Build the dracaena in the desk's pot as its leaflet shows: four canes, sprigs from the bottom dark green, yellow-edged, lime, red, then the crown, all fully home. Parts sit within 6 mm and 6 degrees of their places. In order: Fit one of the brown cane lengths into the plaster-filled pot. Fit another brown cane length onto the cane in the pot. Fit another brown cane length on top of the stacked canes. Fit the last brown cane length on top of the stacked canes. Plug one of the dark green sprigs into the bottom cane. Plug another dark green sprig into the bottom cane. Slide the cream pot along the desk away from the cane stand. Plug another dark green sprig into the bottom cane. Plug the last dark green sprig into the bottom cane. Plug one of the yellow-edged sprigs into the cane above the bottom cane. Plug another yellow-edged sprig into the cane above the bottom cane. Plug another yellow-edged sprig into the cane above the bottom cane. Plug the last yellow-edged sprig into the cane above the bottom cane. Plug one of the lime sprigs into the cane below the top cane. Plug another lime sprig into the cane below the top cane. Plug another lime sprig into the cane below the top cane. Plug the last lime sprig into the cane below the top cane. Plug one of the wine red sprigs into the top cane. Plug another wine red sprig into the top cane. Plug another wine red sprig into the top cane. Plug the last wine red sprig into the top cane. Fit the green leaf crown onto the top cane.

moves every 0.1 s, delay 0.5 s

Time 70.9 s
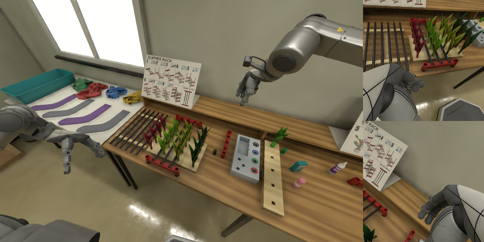C543 R557576367483599501525503597045t514520634i526582635m507581635r489543571e627528288 L407613320537572441462454420104t509510633i525388635m507387635r489387631e352594250

Rt498492502i497510502m499488494
Rt497481501i495520501m498471474
Rt496477499i494521499m499469460
Rt496478498i496517498m498481460
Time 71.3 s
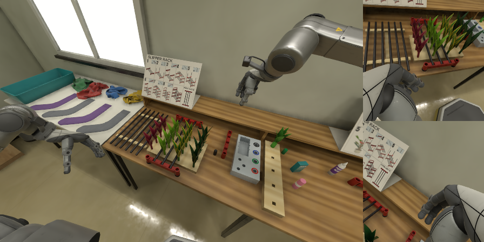C543 R557576367484599501525503597045t514520634i526582635m507581635r489543571e628528287 L408614320538571441462454420104t509510633i525388635m507387635r489387631e353594250

Ri497513498m501494472
Ri496506498m502498489
Rm501500494
Rt500502501i497499500
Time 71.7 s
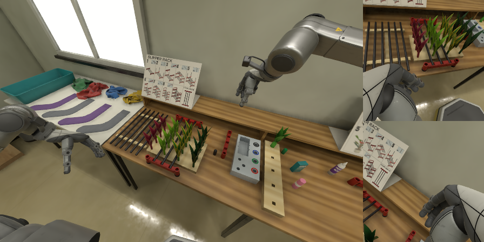C543 R557576367484599501525503597051t512512636i523593637m508565625r489543571e628528287 L407614320538571441462454420104t509510633i525388635m507387635r489387631e353594250

R500503499t501506501i499497500
R500509501500499501500t502509501i500494500
R499518503500497503500t502510500i500492500
R499527506501496504500i500493499
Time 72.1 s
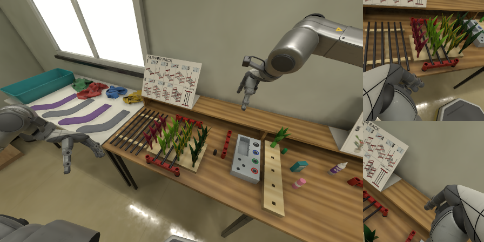C543 R557576367484599501525503597073t509490633i519611635m506547583r489543571e628528287 L407614320538571441462454420104t509510633i525388635m507387635r489387631e352594250

R498536508501495505500t501505499i500493499
R496544510501494507500t501506500i500492500
R495551510501494508500t502509500i500490500
R495553509501494508500t502510500i500489500
